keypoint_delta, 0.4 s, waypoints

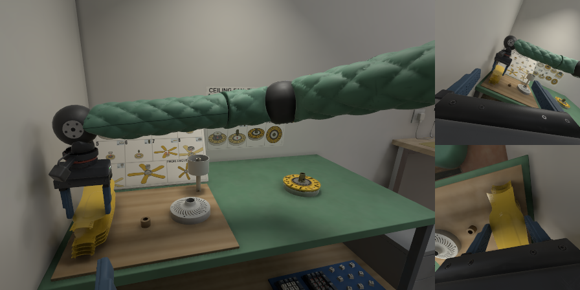R -301 323 503, 0 100 0, -96 0 -27, 72. L -161 202 166, -37 -8 93, 92 -20 35, 110. Base. Camera 416, 1 29 96, 100 -3 0

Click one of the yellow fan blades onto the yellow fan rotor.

R599418574487499494514500506 L500500500500500501500500500 B500500500
